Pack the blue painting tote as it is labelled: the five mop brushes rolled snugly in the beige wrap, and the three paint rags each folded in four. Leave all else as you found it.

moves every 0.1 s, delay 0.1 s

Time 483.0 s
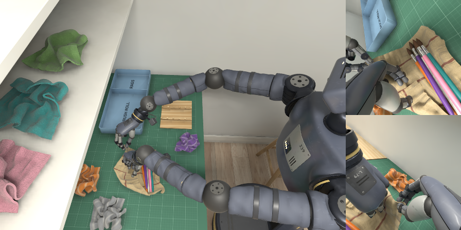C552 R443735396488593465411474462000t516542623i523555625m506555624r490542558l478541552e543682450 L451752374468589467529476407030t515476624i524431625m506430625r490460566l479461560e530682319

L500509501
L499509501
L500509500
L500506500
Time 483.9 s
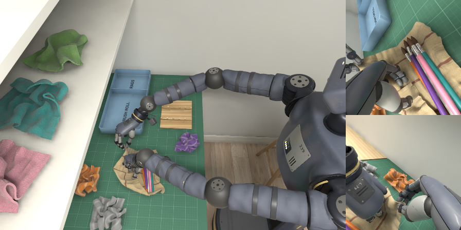C552 R443735396488593465411474462000t516542623i523555625m506555624r490542558l478541552e543682450 L451757374468589467529476407030t515476624i524431625m506430625r490460566l479461560e533686323

hold
L501500499t500498500i500502500m500502500
Lt500496500l500500499
L500500498t500497500i500503500m500503500l499500500
L500500497t500497500i500501500m500501500l500500499
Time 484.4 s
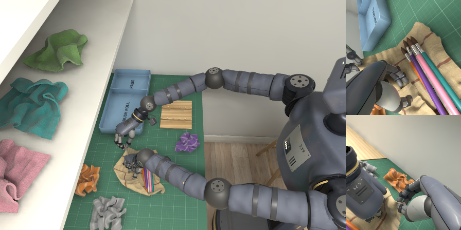C552 R443735396488593465411474462000t516542623i523555625m506555624r490542558l478541552e543682450 L451757374468589467529476407026t515474624i524432625m506432625r490460566l479461559e532686322

L501500497t500494498i499504499m500503499r500499498l500500498
L501500498t500496500i500505500m500504500r501500500l501500500
L501501498t500496500i500504500
L501501498i500503501m500504501
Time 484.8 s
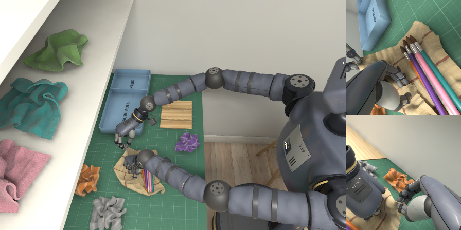C552 R443735396488593465411474462000t516542623i523555625m506555624r490542558l478541552e543682450 L451757373468589467529476407017t515469624i524437625m506436625r490460565l479461558e532685320

L501500498t500501500i500499500m500500501r500500501
Lt500496499i500503499m500502499r500500499l500500499
Lt499499500i500502500m500502500r499500500l500500501
Lt500497500i500503500m500503499l500499500
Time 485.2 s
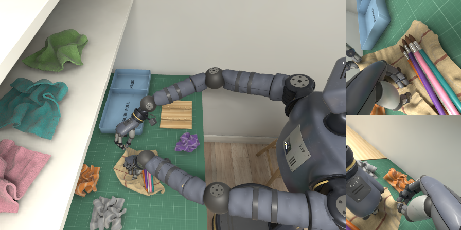C552 R443735396488593465411474462000t516542623i523555625m506555624r490542558l478541552e543682450 L451758372468589467529476407013t515467624i524439625m506438625r490460566l479461559e531685319

Lt500496499i500503500m500503499r500500497l500499498
Lt500502500i501500500m500499500r500500501l501500500
Lt500502500i500499500m500499500r500500501l500501501
L500500500t500503501m500499501l500500501
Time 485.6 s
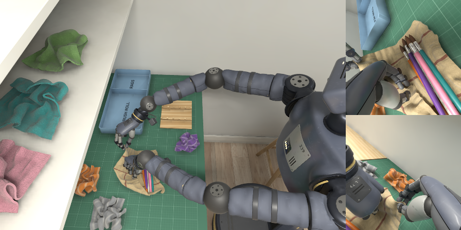C552 R443735396488593465411474462000t516542623i523555625m506555624r490542558l478541552e543682450 L452758372468589467529476407009t515465623i524441625m506440625r490460565l479461558e531685319

Ll500500501
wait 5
L500499500
R500499500e500503502 Le498502495
Re500505503 Le496504493
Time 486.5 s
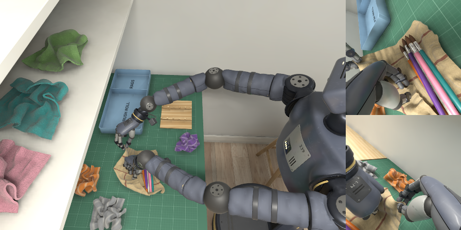C552 R443735396488593465411474462000t516542623i523555625m506555624r490542558l478541552e543682450 L451758372468589467529476407012t515467624i524440625m506439625r490460566l479461560e531685319

Re500506504 Le496506492
Re500506504 Le496506492
R501499500e500507504 Le496507492
Re500507504 Le496507493
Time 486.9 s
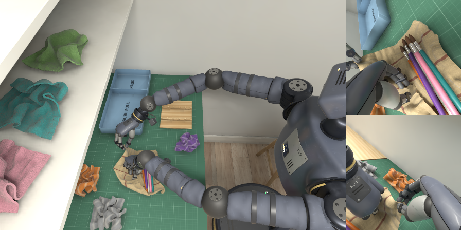C552 R443735396488593465411474462000t516542623i523555625m506555624r490542558l478541552e543684451 L451758372468589467529476407012t515467624i524440625m506439625r490460566l479461560e530688316

Re500508503 Le497508493
Re500509503 Le497509493
Re500509503 Le497509494
Re500509502 Le498509495
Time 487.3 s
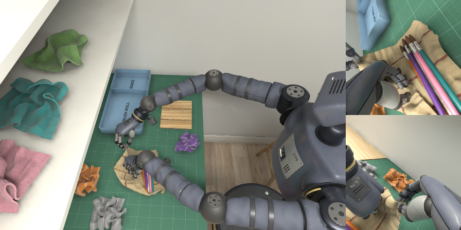C552 R443735396488593465411474462000t516542623i523555625m506555624r490542558l478541552e543688453 L451757372468589467529476407012t515467624i524440625m506439625r490460566l479461560e528691313

Re500509501 Le498508496
R500500500e500508501 Le499507497
Re500507501 Le499507497
L500500500
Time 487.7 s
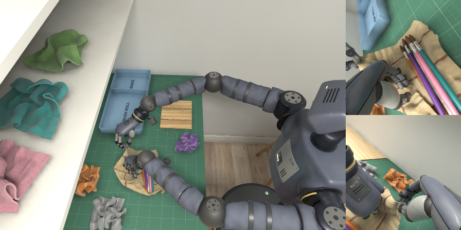C552 R443735396488593465411474462000t516542623i523555625m506555624r490542558l478541552e543692454 L451757372468589467529476407012t515467624i524440625m506439625r490460566l479461560e528695311

Re500505500 Le499505499
R500500500 L500500500
hold
hold
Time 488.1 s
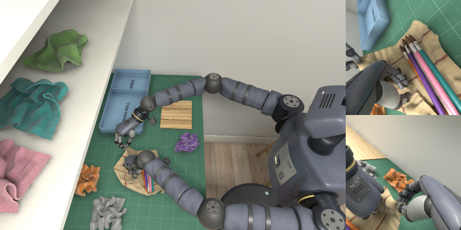C552 R443735396488593465411474462000t516542623i523555625m506555624r490542558l478541552e543694454 L452758372468589467529476407012t515467624i524440625m506439625r490460566l479461560e527697310

hold
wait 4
Lt500501500i500499500m500499500
L501500500501500499500t500502500i500497500m500498500
L501499499503500498500t500504500i500495500m500496500
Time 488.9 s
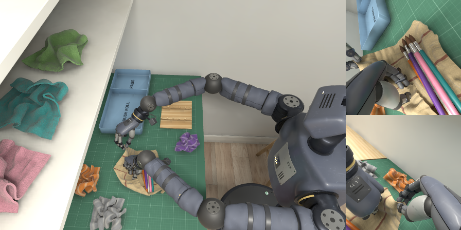C552 R443735397488593465411474462000t516542623i523555625m506555624r490542558l478541552e543693454 L451758372468589467529476407012t515467624i524440625m506439625r490460566l479461560e527697311

L501499499504499498500m500496500
L501500499505499498500t500504500i500496500m500496500
L501500500505500498500t500504500i500497500m500496500
L501500500504500497500t500504500i500496500m500496500
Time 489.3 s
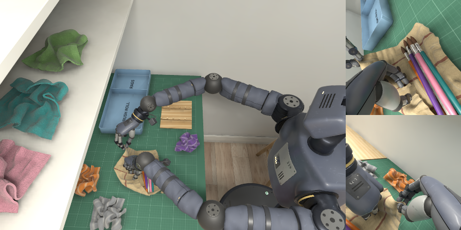C552 R443735396488593465411474462000t516542623i523555625m506555624r490542558l478541552e543693454 L452758372471591472529480406021t515471624i524435625m506435625r490460566l479461560e527698308

L501499500504499497500t500504500i500496500m500496500
L501500499504499497500t500504500i500496500m500497500
L501500499505499497500t500504500i500496500m500496500
L501501499505499497500
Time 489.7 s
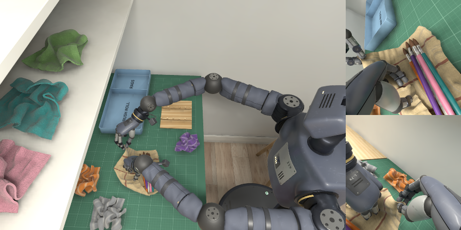C552 R443735397488593465411474462000t516542623i523555625m506555624r490542558l478541552e543693454 L453758373475594477529485406030t515476624i524430625m506430625r490460566l479461560e527699307

L501502498507500497500
L502502498509500497500
L502503498509499496500
L501503499508499496500
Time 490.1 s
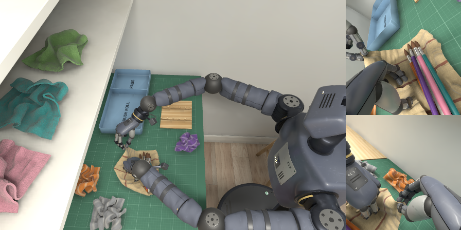C552 R443735397488593465411474462000t516542623i523555625m506555624r490542558l478541552e543694454 L453758372480597487529494405036t515478624i524427625m506427625r490460566l479461560e527702303

L500501499505500498500
hold
hold
hold
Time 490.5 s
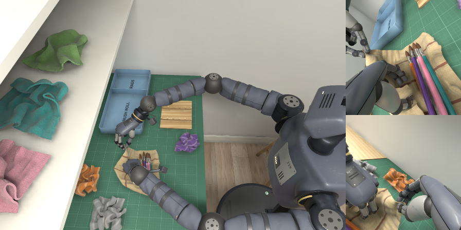C552 R443735397488593465411474462000t516542623i523555625m506555624r490542558l478541552e543693454 L454759372483598495530500404036t515478624i524427625m506427625r490460566l479461560e527704301

hold
Lt500494500i500508500m500509500
Li500510500m500510500
Li500504500m500505500
Lt500496500i500504500m500504500
Lt500496500
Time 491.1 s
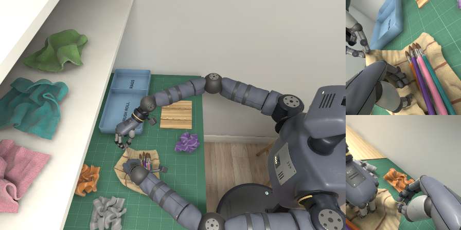C552 R443735397488593465411474462000t516542623i523555625m506555624r490542558l478541552e543694454 L454759372483598495530500404022t515473624i524435625m506436625r490460566l479461560e527704301

Lt500499500i500501500m500501500
Lt500496499i500502499m500503499r500500499l500500499
Lt501493498i499504499m500504498r500500497l501500497
hold
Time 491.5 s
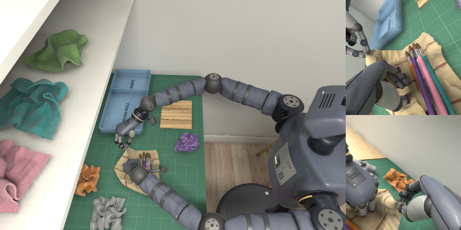C552 R443735397488593465411474462000t516542623i523555625m506555624r490542558l478541552e543694454 L454759372483598495530500404017t515469624i524437625m506438625r490460566l479461559e527704302

Lr500500497
Lt500498500i500501500m500501500r500500497l501500497
hold
Lm500501500r500500497
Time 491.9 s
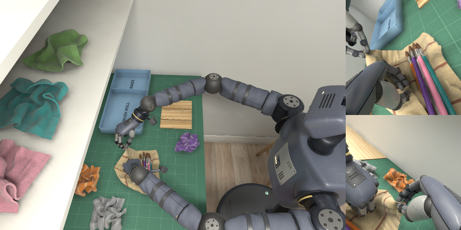C552 R443735397488593465411474462000t516542623i523555625m506555624r490542558l478541552e543694454 L454759372483598495530500404008t516464623i523440624m506441624r490460562l479461556e527704302

Lt500499500i500501500m500502500r500499497l500499498
Lt500498500
Li500502500
Lm500501500r500499499l500499499
Lt500498500i500502500m500502500
Lr500499499
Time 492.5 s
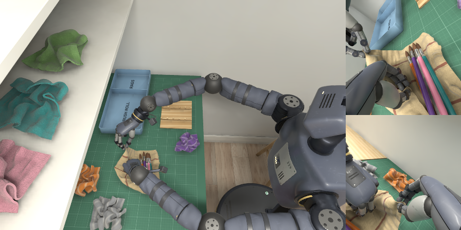C552 R443735397488593465411474462000t516542623i523555625m506555624r490542558l478541552e543694454 L454759372483598495530500404003t516462623i523442625m506444624r490459558l479459553e527704302

Li500502500r500499499
Lt500498500m500502500
Li500502500
Lt500498499
Lt500498499i500502499m500502500
Lt500497499i500502499
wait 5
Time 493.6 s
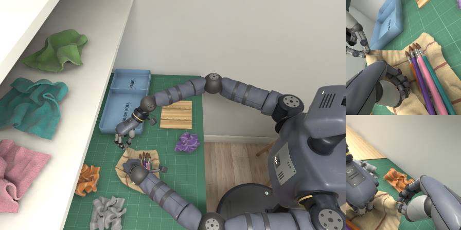C552 R443735397488593465411474462000t516542623i523555625m506555624r490542558l478541552e543694454 L454759372483598495530500404000t516458622i523445624m506448624r490458558l479459552e527704301

L500499500i500501500
L500498499
L500497499
L500496499i500501500
L500496500
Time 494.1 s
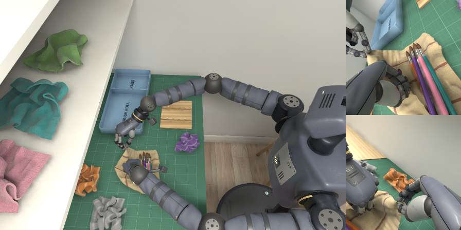C552 R443735397488593465411474462000t516542623i523555625m506555624r490542558l478541552e543694454 L454758372483598495530500404000t516458622i523446624m506448624r490458558l479459552e527704301

L499497500
L499496499
L499495498m500501500
L498495497
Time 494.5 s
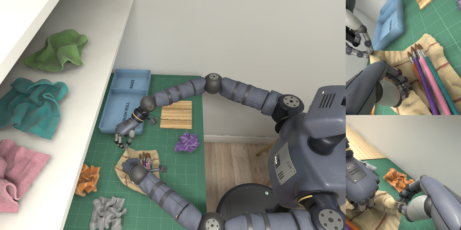C552 R443735397488593465411474462000t516542623i523555625m506555624r490542558l478541552e543694454 L453756372483598495530500404000t516458622i523446624m506448624r490458558l479459552e527703301

L498495498
L499495498t499503502i500500501m500501501r500502508l500502507
L499495498t499501502i500502501m500503501
L498495497i500503501m500501501
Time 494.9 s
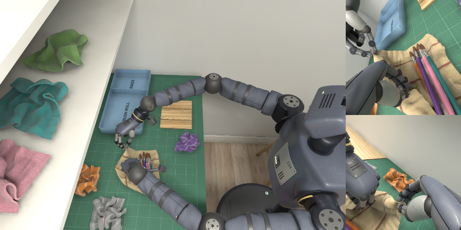C552 R443735397488593465411474462000t516542623i523555625m506555624r490542558l478541552e543694454 L452755371483598494530500404000t516459623i524446625m506449625r491460561l479460556e527702301

L498495498t499497500
Lt500496499i500502499m500502499
L500499500t500492497i499504498m500504498r500499498l501499498
Lt500495499i499502499m500503499r500500497
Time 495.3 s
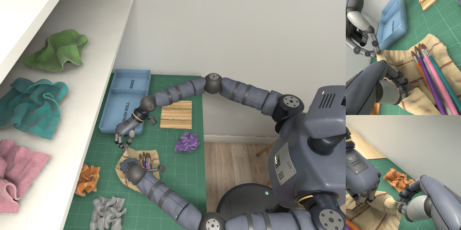C552 R443735397488593465411474462000t516542623i523555625m506555624r490542558l478541552e543694454 L452753370483598495530500404000t515459624i524449625m506449625r490460566l478461559e527701301

Lt500496499l501500497
Lt500497499i500501500m499501499l500500499
Lt500500499i500499500m500498499r500500501l500500501
L501501499t500505500i500494500m500493500r500500502l500500502
L501501499500501499500t500508500i501490501m500491500
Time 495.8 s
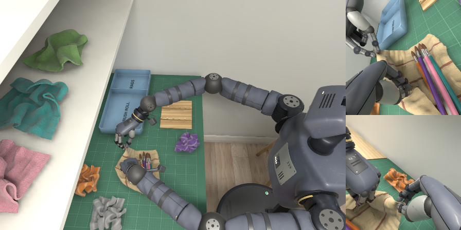C552 R443735397488593465411474462000t516542623i523555625m506555624r490542558l478541552e543694454 L452753370483598495530500404000t515458624i524448626m506449625r491460563l479460557e527701301

Li500493500r500500502l500500502
L500500499t500507500i500494500m500494500
L500501499501500499500t500506500i500496499m500494500l500500501
Lt500505500i500495500m500495500
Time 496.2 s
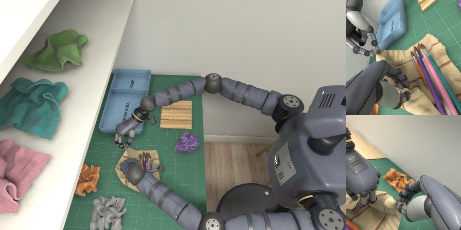C552 R443735397488593465411474462000t516542623i523555625m506555624r490542558l478541552e543694454 L452753370484599495529500404011t515466624i524440626m506440625r491460565l479460559e527702301

L501500499t500506500i500494500m500494500
L501500499500501499500
Lt500506500i500495500m500495500
L501501500
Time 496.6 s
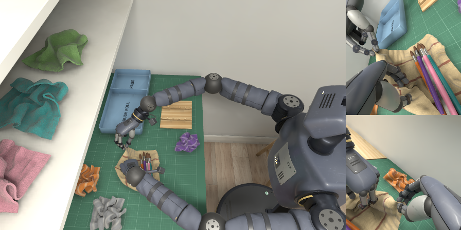C552 R443735396488593465411474462000t516542623i523555625m506555624r490542558l478541552e543694454 L452754369485599496528500404024t515473624i524433625m506433625r491460566l479461560e527702301

Lt500506500i500495500m500495500
L500501498500500499500
Lt500505500i500495500m500495500
L501501499m500496500
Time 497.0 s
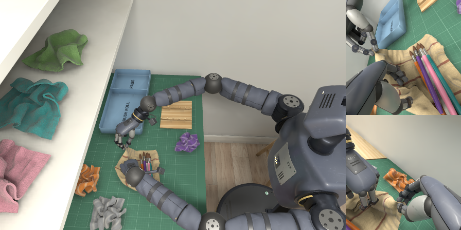C552 R443735396488593465411474462000t516542623i523555625m506555624r490542558l478541552e543694454 L452754369486599496528500404035t515478624i524428625m506428625r491460566l479461560e527702301

L501501499501501499500t500505500i500495500m500495500
Lm500496500
Lt500506500i500495500m500495500
L501501500i500496500
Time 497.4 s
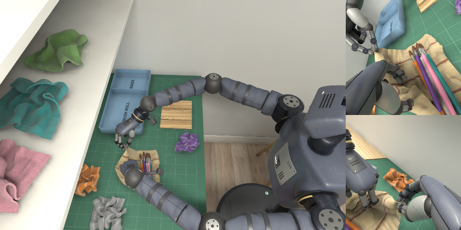C552 R443735396488593465411474462000t516542623i523555625m506555624r490542558l478541552e543694454 L453754369487599497527500404045t515483624i524423625m506423625r491460566l479461560e527703301

Lt500504500i500496500m500496500
L501501499500501499500
L501502499
L501503500i500499500
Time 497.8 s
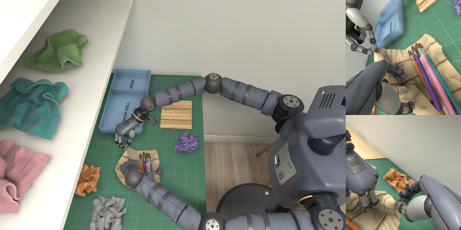C552 R443735396488593465411474462000t516542623i523555625m506555624r490542558l478541552e543694454 L453755368488599497526500404054t515488624i524419625m507418625r491460566l479461560e527703301

L501503499
L501503499
L501503499
L501503500
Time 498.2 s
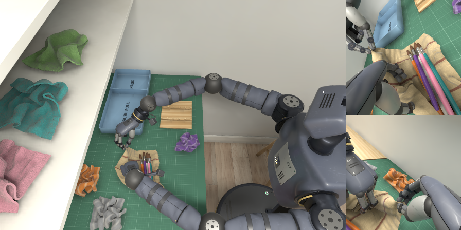C552 R443735397488593465411474462000t516542623i523555625m506555624r490542558l478541552e543694454 L453756368488599497526500403055t515488624i524418625m507418625r491460566l479461560e527704301

L501503500
L501503500
L500503499
L500504499
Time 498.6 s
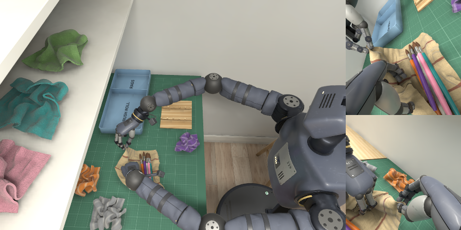C552 R443735397488593465411474462000t516542623i523555625m506555624r490542558l478541552e543694454 L454758368488599497526500403055t515488624i524418625m507418625r491460566l479461560e527705301

L500504500
hold
hold
hold
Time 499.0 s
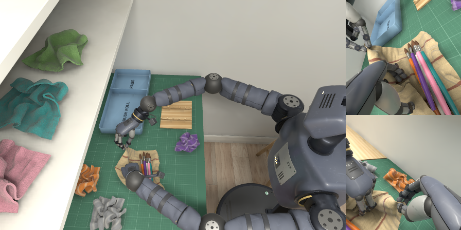C552 R443735396488593465411474462000t516542623i523555625m506555624r490542558l478541552e543694454 L454759368488599497526500403055t515488624i524418625m507418625r491460566l479461560e528705301

Lt500499500i500501500m500501500
Lt500496500
L501500499t501492500i500504500m500503500r499499498l500500498
L501499498t501490500i500505500m500504500r500500497
L501500497m500505499l501500497
Lt500493499i500505499m500505499r500500497
L500500498t500494499i500505499m500505499r500500497l501499498
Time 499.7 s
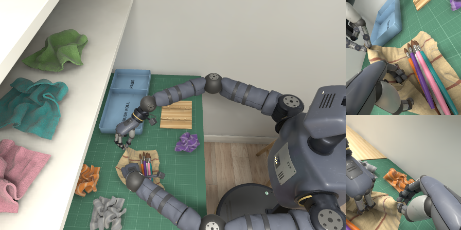C552 R443735396488593465411474462000t516542623i523555625m506555624r490542558l478541552e543694454 L454759367488599497526500403042t516479624i524423625m506422625r490460563l479460558e528705300

L500500497t500495499i500505500m500504500l500500498
L501500497t500496499m500504500r500500497l500500498
L501500497t500497500i500503500m500503500l500500498
Lt500497500i500503500m500503500r500499497l500499498
